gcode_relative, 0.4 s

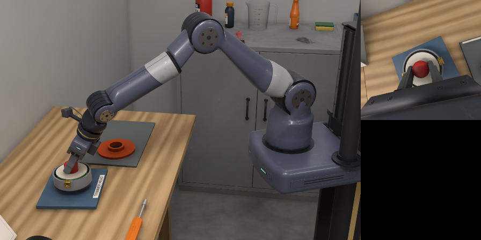R 742 -2 87, 45 -20 -87, -40 -92 0, 38. Base. Camera 731 1311 864, -21 -87 -45, -97 24 -2

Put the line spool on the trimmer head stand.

G91 G1 X-0.3 Y-0.5 Z-5.8 A0.0 B0.0 C0.0 S28.2
